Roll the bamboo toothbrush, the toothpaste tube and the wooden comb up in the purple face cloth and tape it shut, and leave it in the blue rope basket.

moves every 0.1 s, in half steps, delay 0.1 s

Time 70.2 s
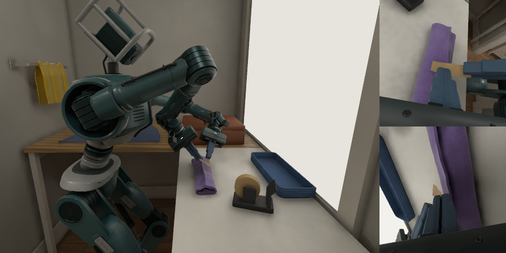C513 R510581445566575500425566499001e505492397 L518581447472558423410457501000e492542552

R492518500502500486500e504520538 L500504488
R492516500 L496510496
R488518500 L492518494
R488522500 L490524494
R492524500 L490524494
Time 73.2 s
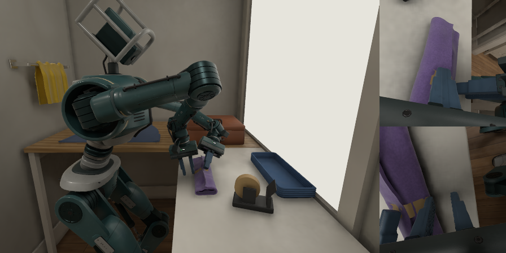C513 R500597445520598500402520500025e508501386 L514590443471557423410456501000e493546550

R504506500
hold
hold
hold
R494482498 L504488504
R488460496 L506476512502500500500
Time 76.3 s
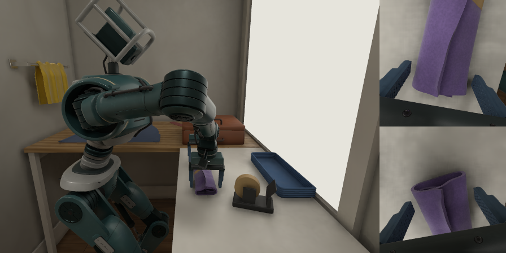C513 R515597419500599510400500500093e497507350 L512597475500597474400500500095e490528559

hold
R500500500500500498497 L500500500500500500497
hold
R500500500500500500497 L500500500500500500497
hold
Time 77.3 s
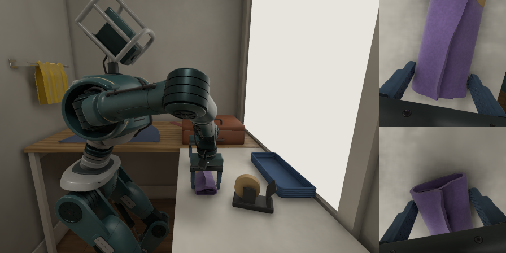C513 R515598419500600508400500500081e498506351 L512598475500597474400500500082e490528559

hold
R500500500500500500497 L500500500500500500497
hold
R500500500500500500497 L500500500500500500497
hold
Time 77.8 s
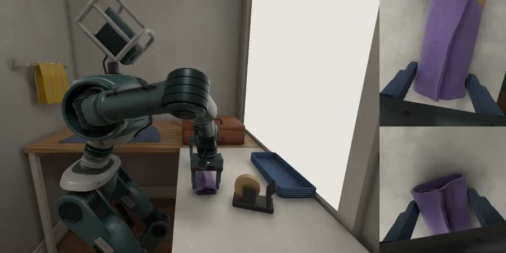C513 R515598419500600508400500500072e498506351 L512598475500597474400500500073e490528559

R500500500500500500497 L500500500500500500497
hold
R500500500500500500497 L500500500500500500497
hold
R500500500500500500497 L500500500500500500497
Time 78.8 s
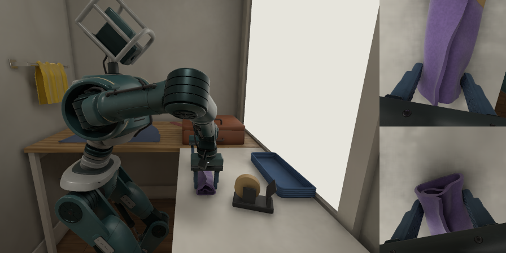C513 R515598419500600508400500500057e498506351 L512598475500597474400500500059e490528559

R500500500500500500497 L500500500500500500497
hold
R500500500500500500497 L500500500500500500497
hold
R500500500500500500497 L500500500500500500497
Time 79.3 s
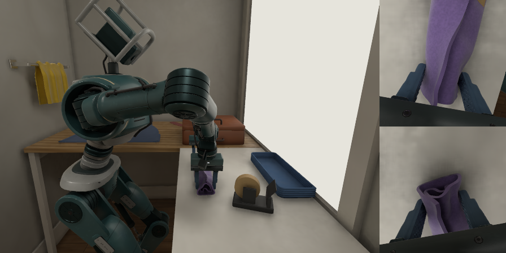C513 R515598419500600508400500500051e498506351 L512598475500597474400500500053e490528559

hold
R500500500500500500497 L500500500500500500497
hold
R500500500500500500497 L500500500500500500497
hold
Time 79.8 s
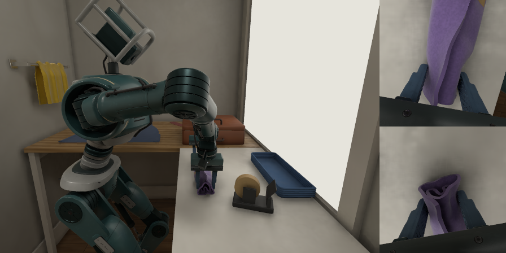C513 R515598419500600508400500500042e498506351 L512598475500597474400500500044e490528559

R500500500500500500497 L500500500500500500497
hold
R500500500500500500497 L500500500500500500497
hold
R500500500500500500497 L500500500500500500497
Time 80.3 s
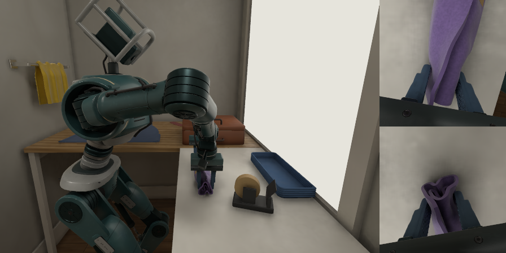C513 R515598419500600509400500500037e498506351 L512598474500597474400500500038e490528559

hold
R500500500500500500497 L500500500500500500497
hold
R500500500500500500497 L500500500502500500497
Le504490498
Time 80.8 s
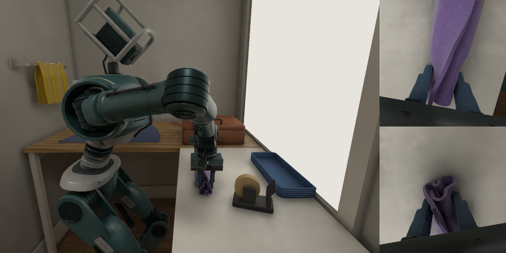C513 R515598419500600509400500500029e498506351 L512598474500597474400500500030e490528559

R500500498500500500497 L500500502500500500497
hold
R500502500500500500497 L500500500500500500497
L500500500
R500500498500500500497 L500500500500500500497
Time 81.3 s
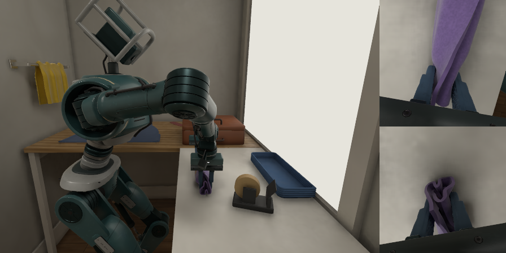C513 R515598419500600509400500500024e498506351 L512598474500597474400500500025e490527559

R500500498
R500502498500498500497 L500500502500500500497
R500502500
R500500500498500500497 L500502502502500500497
hold
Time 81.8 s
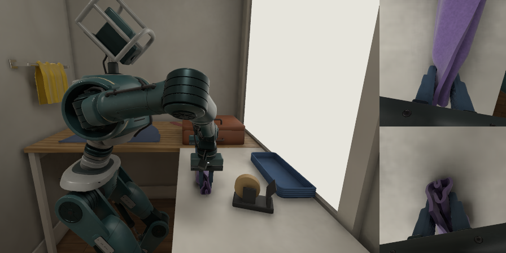C513 R515598419500600509400500499019e498506351 L512598474500596474400500500020e490527559

R502502498
R500498498 L500498500
R500482498500500498500 L500480500500500498500
R500460498500500496500 L500458500500500496500
R502436500500500496500 L502434502500500496500
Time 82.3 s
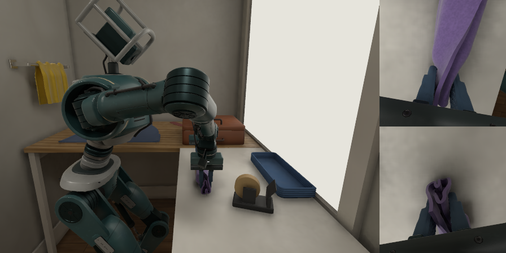C513 R515595419501600509400501500019e497504350 L512595474501597474400501500020e490525559

R508422500500500496500 L508422502500500496500
R532428500500498494500 L530426502500500494500
R554444500e494474506 L556442502500500494500
R576468500498500496497 L576468504502500496500
R586488502500500494500 L586488506502500496500
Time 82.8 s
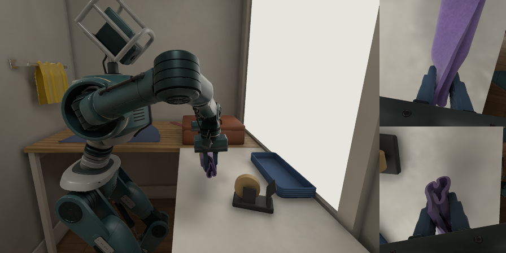C513 R523578419505599509400505499019e494497350 L520578475506596474400506500020e491519559

R590500502500500494500 L590498504500500494500e522494474
R590502502500500494500 L592502504500498494500
R590502502500500494500 L592502506500498494500
R592502502500498494500 L590502506502500494500
R592502502500498494500 L590500506502500494500
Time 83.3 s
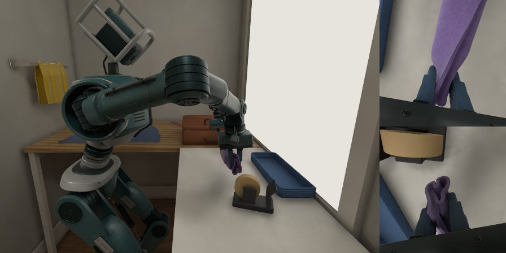C513 R546577420510599509400510499018e500502357 L543578475509596474400509499020e497519551

R592502502500500494500e524514544 L592500506502500492500
R590502502500500492500 L592502506500498492500
R592502502498500492500 L590502506500498494500
R592502500498500494500 L590502506502498494497
R592504500500500494500 L592502506502500492500
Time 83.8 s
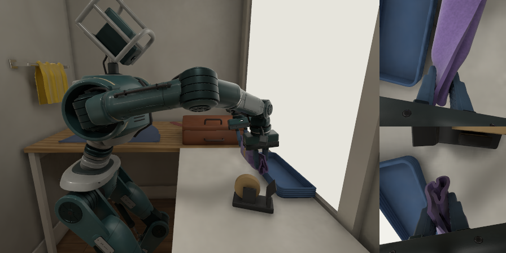C513 R569577421514599509401514499018e507507370 L566577476514596474401514499020e504521539

R592506502500500492500 L592506508502500492500
R590512500498500492500 L588514508502498494500
R576534500498500492500 L574536508502498494500
R558558498500500492500 L556558506502498492500
R532570498500500492500 L532570506
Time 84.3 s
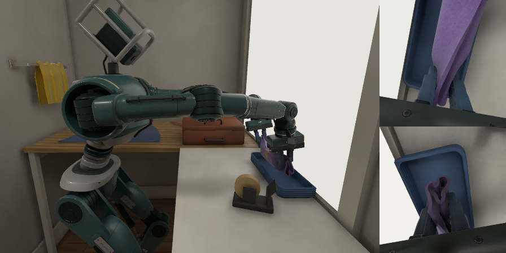C513 R590582422518598510402519498018e511521391 L587582476518595474402518499019e510526522

R514568498498500492500 L514568506502500492500
R504556496498500492500 L504554504502500492500
R502540496498500494528 L502540506502498494527
R502522496 L500524504
hold
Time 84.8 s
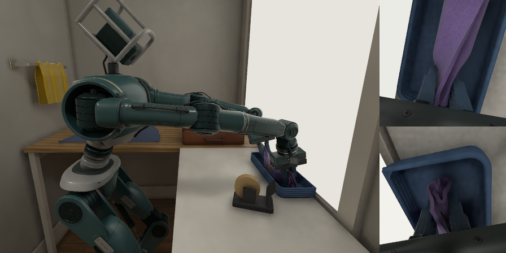C513 R593595422523597510403523498025e511528392 L590595476523594474403523498029e509532520

hold
R500502500
hold
hold
hold
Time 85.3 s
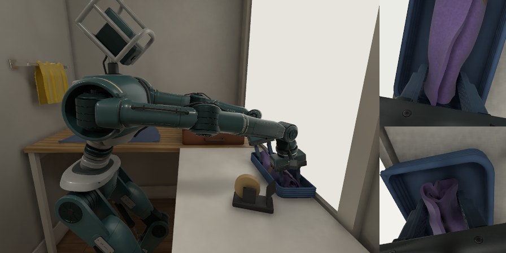C513 R593596421523597509403524498046e511528392 L590596477523594475403524498046e509532520

R500480500 L500480500
R500456500 L500456500
R500428498 L500428500
R496416500 L498416500
R488410496 L488410502
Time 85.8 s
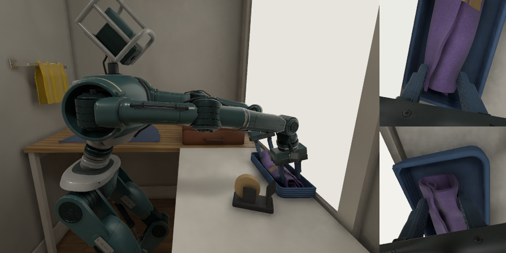C513 R593586421524597509403524498046e511520388 L590586477524594475403524498046e509526523

R474414494500500500506 L474414506500500500507
R458422488e484430434 L458422512
R446432484500500500510e478434428 L446432514498500500512
R444444482e474442434 L444444514
R448454484500500502506 L448454514500502502507
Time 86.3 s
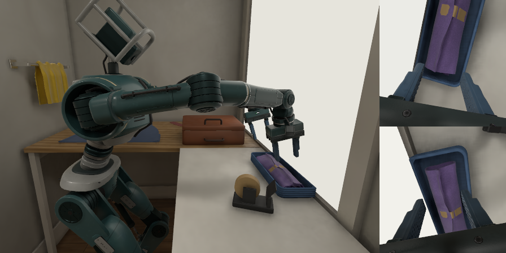C513 R584565419525597509403525498059e506503372 L580565480524594475403525498058e504515537

R458466488 L460466510500502502500e478474536
R472478492 L472478508
R486490496 L486490504
hold
hold
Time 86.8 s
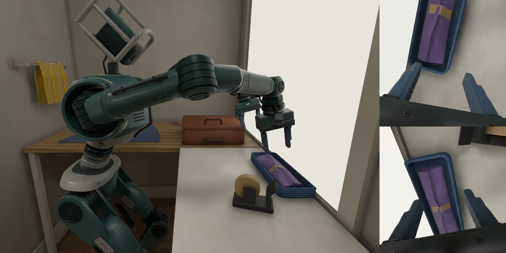C513 R576558416524597509403524498065e503498366 L573559482524594475403524498065e501512543

hold
hold
L500500500
hold
hold
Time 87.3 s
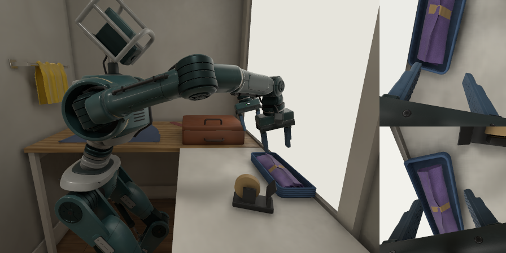C513 R576559416524597509403524498065e503498366 L573559482523594475403524498065e501512543

hold
hold
hold
hold
hold
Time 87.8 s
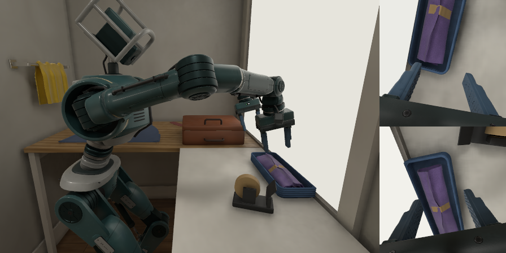C513 R576559416524597509403524498065e503498366 L573559482523594475403524498065e501512543

done
